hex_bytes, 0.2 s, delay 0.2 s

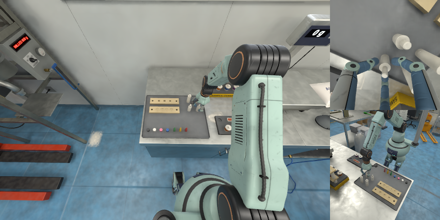R 251 730 470, 0 100 0, 2 0 100, 34, tips 0 -25 147, 22 13 146, -22 12 147. Base. Camera 781, 0 86 52, 100 0 0

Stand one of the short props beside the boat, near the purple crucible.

800800800800800800E088008398017DC7EB80082B7E9800800800800
